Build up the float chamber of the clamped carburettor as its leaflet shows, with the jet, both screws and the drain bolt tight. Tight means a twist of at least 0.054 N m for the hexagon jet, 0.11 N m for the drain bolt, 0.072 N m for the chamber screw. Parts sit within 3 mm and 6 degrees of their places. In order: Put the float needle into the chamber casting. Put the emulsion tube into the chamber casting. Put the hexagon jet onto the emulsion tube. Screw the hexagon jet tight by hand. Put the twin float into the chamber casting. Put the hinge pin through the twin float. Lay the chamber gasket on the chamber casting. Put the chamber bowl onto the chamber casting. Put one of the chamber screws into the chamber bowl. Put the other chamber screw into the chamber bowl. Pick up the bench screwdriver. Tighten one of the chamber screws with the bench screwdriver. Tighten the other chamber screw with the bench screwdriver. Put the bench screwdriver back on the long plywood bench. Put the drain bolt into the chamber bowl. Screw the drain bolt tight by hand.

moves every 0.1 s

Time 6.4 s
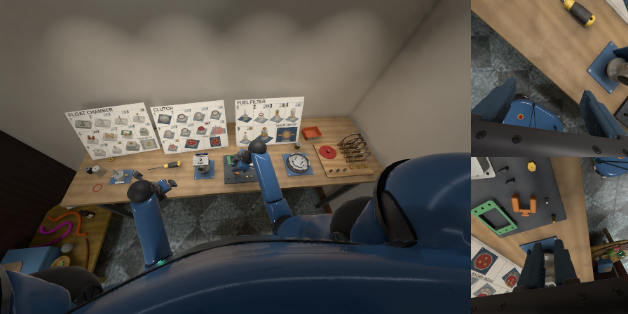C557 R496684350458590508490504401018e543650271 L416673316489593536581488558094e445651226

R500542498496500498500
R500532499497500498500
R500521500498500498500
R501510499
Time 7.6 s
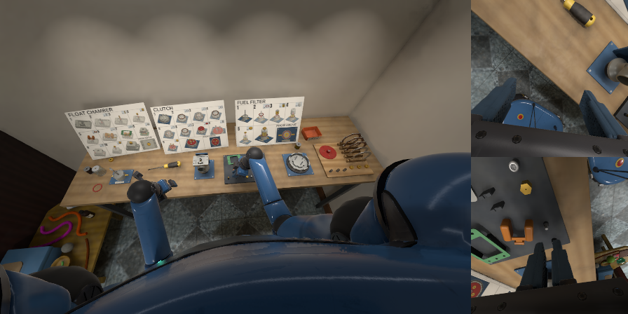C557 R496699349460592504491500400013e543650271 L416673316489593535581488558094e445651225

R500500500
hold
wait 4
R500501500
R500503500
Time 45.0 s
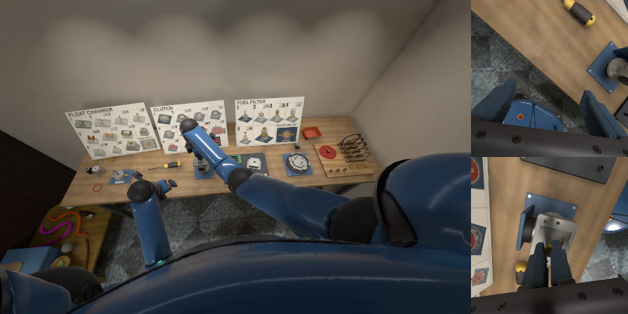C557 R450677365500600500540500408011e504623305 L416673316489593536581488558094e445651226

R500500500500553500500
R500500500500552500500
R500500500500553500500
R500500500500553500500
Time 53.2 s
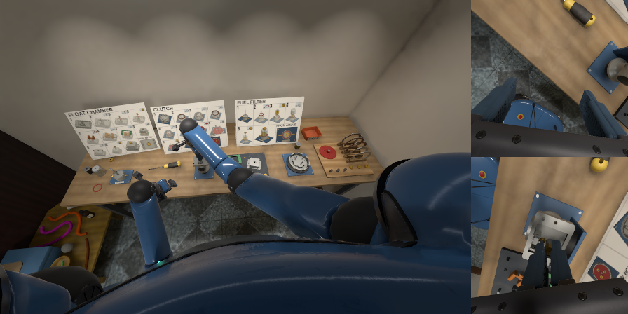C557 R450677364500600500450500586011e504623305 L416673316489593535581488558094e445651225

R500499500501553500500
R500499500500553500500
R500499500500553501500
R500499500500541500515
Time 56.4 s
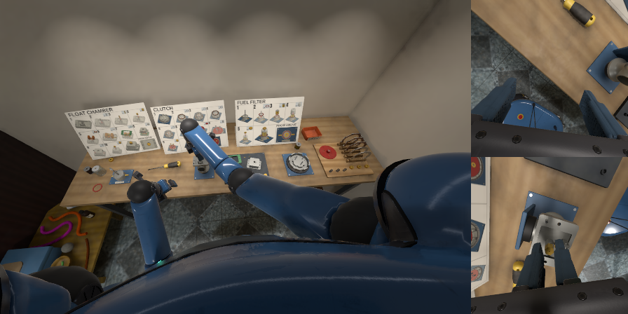C557 R450677365500600500562500422019e504623305 L416673316489593536581488558094e445651226

R500500500500447500500
R500500500500447500500
R500499500500447500500
R500499500500459500500
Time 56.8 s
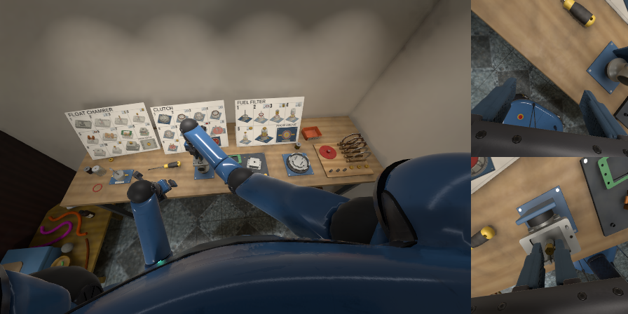C557 R450677365500600500600500490019e504623305 L416673316489593535581488558094e445651225

R500500500500481500500
hold
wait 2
R500500499500500500481
hold
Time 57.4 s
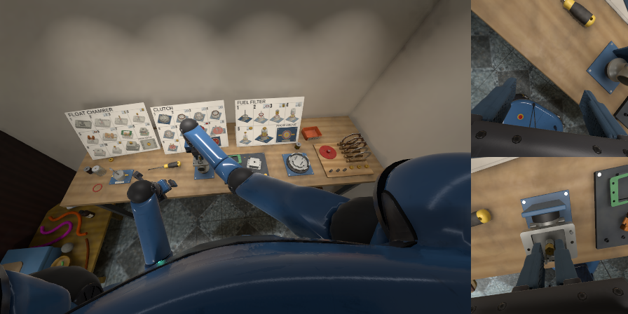C557 R450677364500600500600500507019e504623305 L416673316489593535581488558094e445651225

hold
R500499500
hold
hold
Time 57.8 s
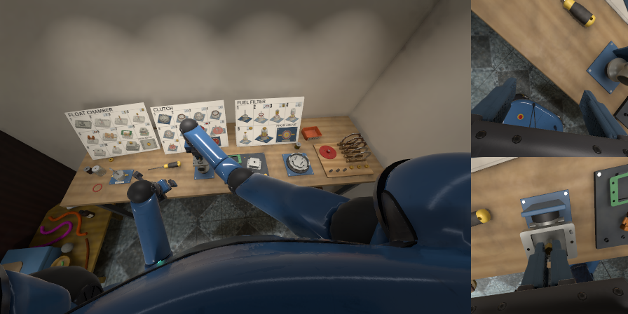C557 R450677364500600500600500507011e503623305 L416673316489593535581488558094e445651225

R500499500501512500500
R500499500501533500500
R500499500500548500500
R500499500500552501500
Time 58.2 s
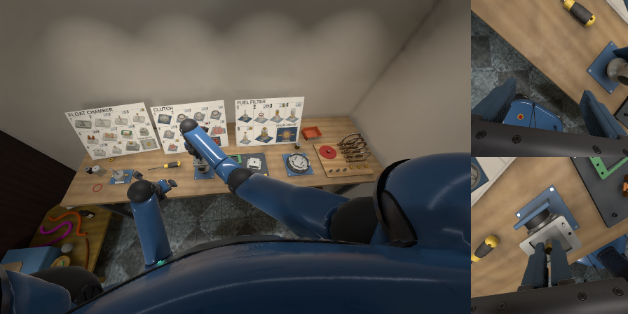C557 R450677364500600500594500465011e504623305 L416673316489593535581488558094e445651225

R500499500500553501500
R500499500500553500500
R500499500500553500500
R500499500500553500500
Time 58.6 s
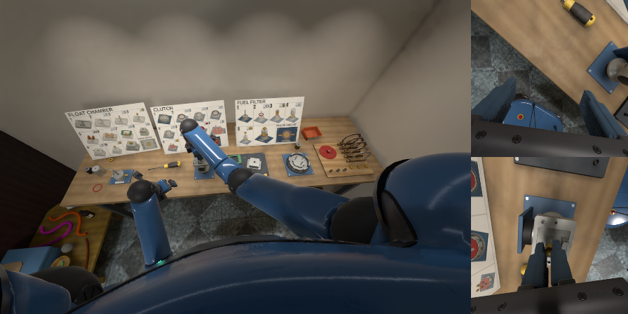C557 R450677364500600500540500408011e504623305 L416673316489593535581488558094e445651225

R500499500500553500500
R500499500500553500500
R500499500500553500500
R500499500500553500500
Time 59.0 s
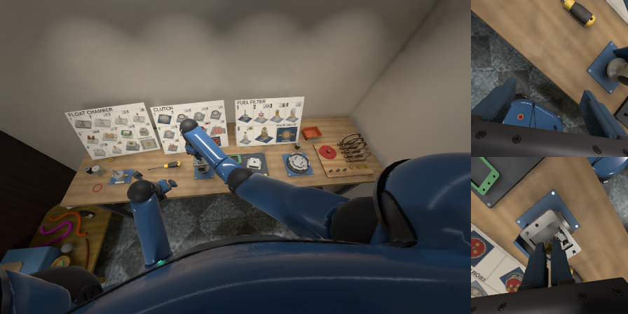C557 R450677365500600500452500412011e504623305 L416673316489593535581488558094e445651225

R500499500500553501500
R500499500500553501500
R500499500500553500500
R500499500500553500500
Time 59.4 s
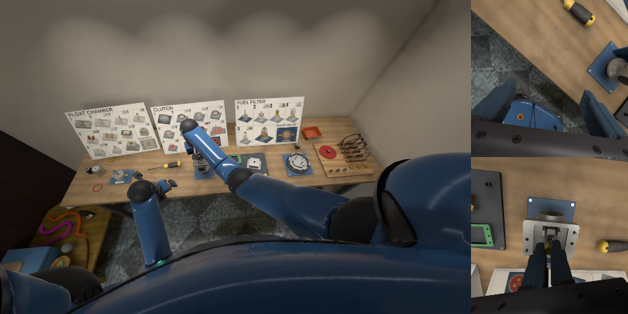C557 R450677365500600500407500464011e504623305 L416673316489593535581488558094e445651225

R500499499500552500500
R500499499500553500500
R500499499500553501500
R500499500500553501500
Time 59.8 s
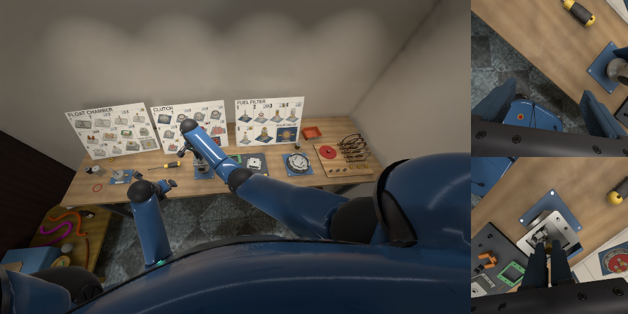C557 R450677364500600500414500551011e504623305 L416673316489593535581488558094e445651225

R500499500500553500500
R500499500500553500500
R500499500500553500500
R500499500500553500500
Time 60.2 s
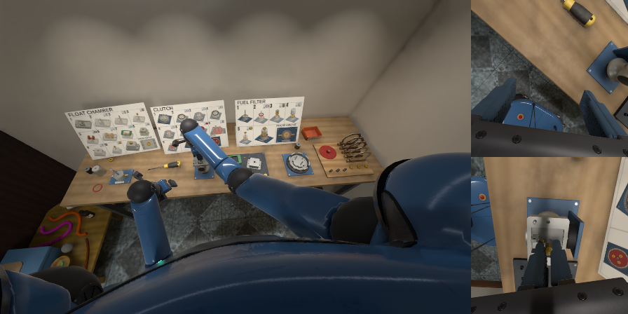C557 R450677365500600500478500597011e504623305 L416673316489593535581488558094e445651225

R500499500500553500500
R500499500500553500500
R500499500501541500514
R500499500501519500508
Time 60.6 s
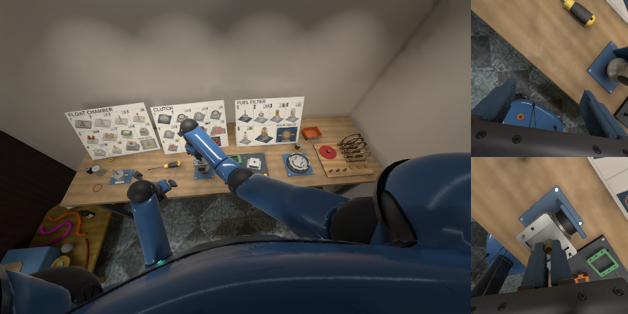C557 R450677365500600500542500591011e504623305 L416673316489593535581488558094e445651225

R500499500500505500500
hold
hold
hold
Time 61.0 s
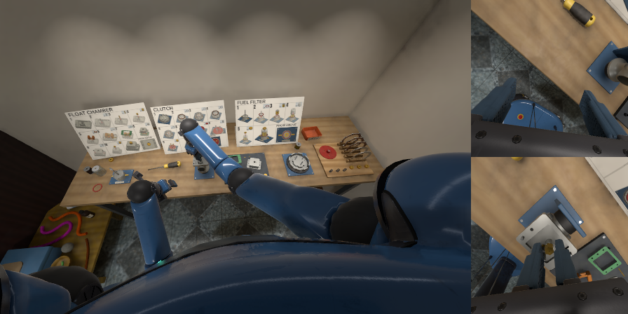C557 R450677365500600500544500590019e504623305 L416673316489593536581488558094e445651226

R500500499500488500500
R500500499500468500500
R500500500500455500500
R500500500500451500500
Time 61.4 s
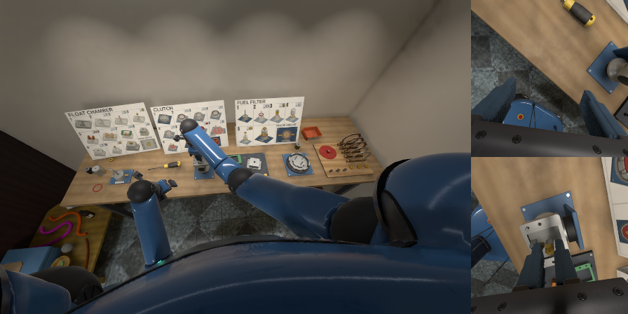C557 R450677365500600500495500600019e504623305 L416673316489593535581488558094e445651226

R500499500500450500500
R500500500500449500500
R500500500500450500500
R500499500500450500500
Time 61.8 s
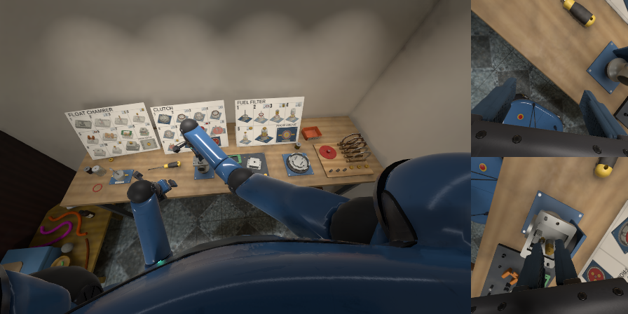C557 R450677365500600500427500569019e504623305 L416673316489593535581488558094e445651226

R500499500500450500500
R500500500500450500500
R500500500500450500500
R500500500500450500500
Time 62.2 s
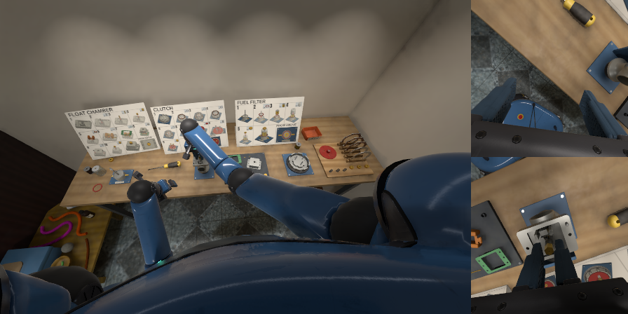C557 R450677365500600500400500509019e504623305 L416673316489593535581488558094e445651226

R501499500500450500500
R501499499500450500500
R500500499500450500500
R500500500501450500500
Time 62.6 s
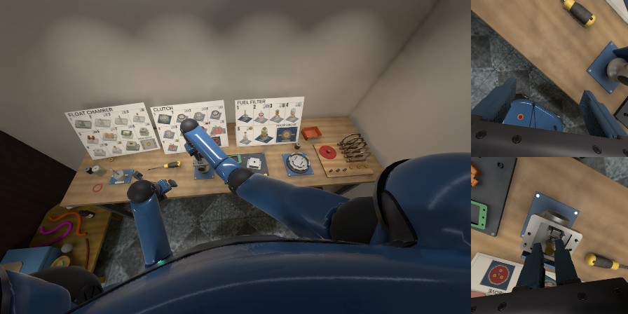C557 R450677365500600500428500430019e504623305 L416673316489593535581488558094e445651226

R500500500501450500500
R500500500500450499500
R500499500500450499500
R500499500500450500500
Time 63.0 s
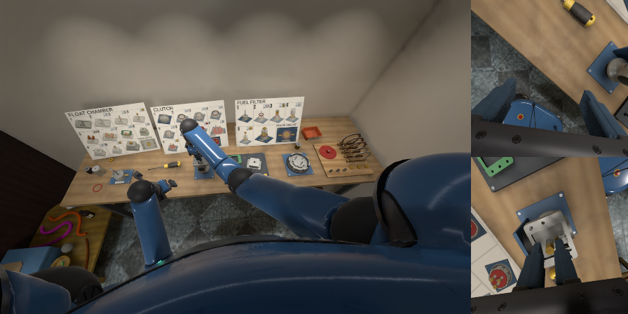C557 R450677365500600500496500400019e504623305 L416673316489593535581488558094e445651226

R500500499500450500500
R500500500500450500500
R500500500500461500500
R500500500500482500500
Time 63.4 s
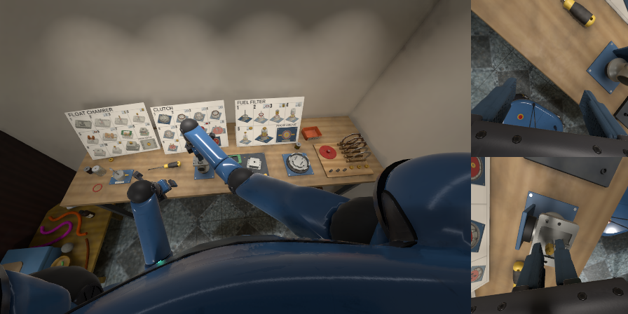C557 R450677365500600500555500417019e504623305 L416673316489593535581488558094e445651226

hold
hold
R500499500500500500481
hold
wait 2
